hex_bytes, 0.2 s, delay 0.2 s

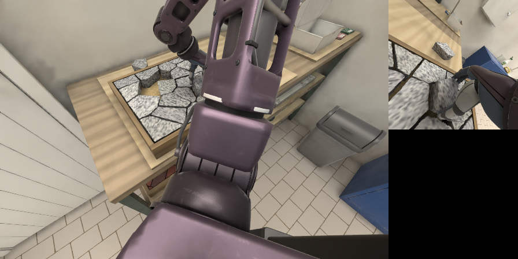R 31 322 450, 2 100 -3, 96 -1 29, 68, tips 12 -2 104, 20 81 105, 5 76 106, -8 36 47, -18 35 43. Base. Head -72 54. Camera 427, 0 81 59, 100 0 0

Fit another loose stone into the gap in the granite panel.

8018058447FE7FA7E355A800800800800800800800800800800800800800800800800800800800800
